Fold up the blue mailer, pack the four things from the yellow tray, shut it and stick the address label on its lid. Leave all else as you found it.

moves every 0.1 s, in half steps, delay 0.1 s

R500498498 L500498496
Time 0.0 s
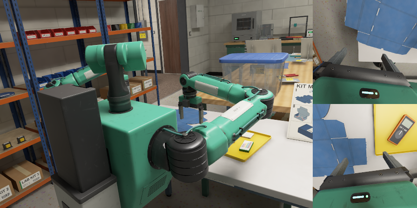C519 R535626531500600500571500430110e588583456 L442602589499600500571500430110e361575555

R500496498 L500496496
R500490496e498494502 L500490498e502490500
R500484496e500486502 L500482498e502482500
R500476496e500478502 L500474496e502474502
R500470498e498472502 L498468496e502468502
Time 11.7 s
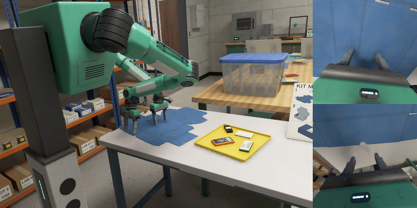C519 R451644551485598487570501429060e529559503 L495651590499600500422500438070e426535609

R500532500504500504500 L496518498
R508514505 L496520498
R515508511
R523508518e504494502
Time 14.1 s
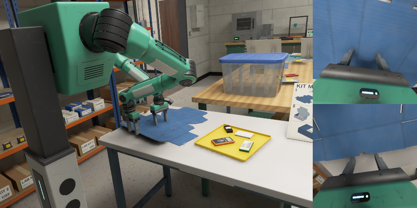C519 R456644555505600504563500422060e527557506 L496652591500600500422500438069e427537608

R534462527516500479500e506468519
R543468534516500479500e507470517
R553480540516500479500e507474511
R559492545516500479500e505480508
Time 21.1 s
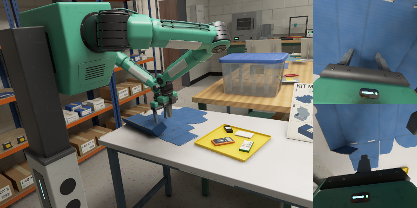C519 R512625552505600506573492567003e556521485 L497647595500600500422500438070e425534610

R604508509479488490500 L517516556e505526484
R604510509477488490500 L509524531e507532483
R600516508479490490500 L501520510e507524487
R574544504485492493500 L498518500e507520487
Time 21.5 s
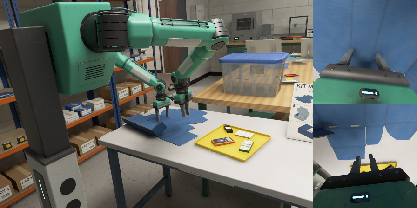C519 R534628554511599490567500574026e556519487 L500651605500600500422500438070e426537608

R542576501490494495500 L498518498e507520487
R518596499 L498514498
R504598500
R500572500498500502500
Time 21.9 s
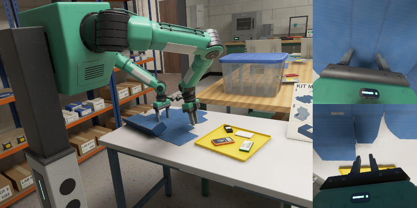C519 R543644555513598484565503576026e551528492 L500652605500600500422500438070e427539607

R498540502496500504500
R491516509e482516521
R485506513498500502500
R480506520
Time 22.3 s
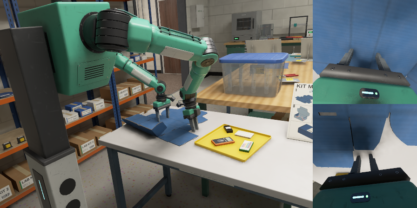C519 R543651555512598482565506576025e547536495 L500652605499600500422500438070e427539607

R476506524
R480506518502498502500
R485506509
hold
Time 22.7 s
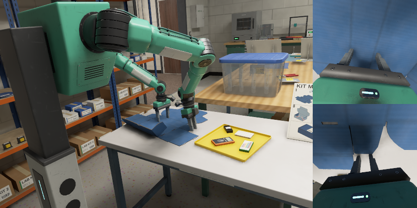C519 R541651558512597481565506575025e545537498 L500652605499600500422500438070e427539607

hold
R490504505510498495500
R488502503519498486500e511496483
R490498503524498482500e516500471
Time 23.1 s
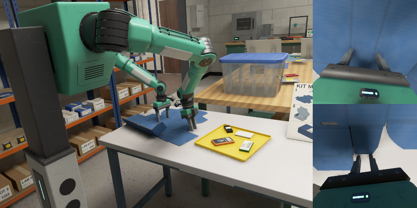C519 R541651558517598486565500576026e546536498 L500652605499600500422500438070e427539607

R488496503523500484500
R488498503515508491500
R486500505506518498500
R486500505502524502500
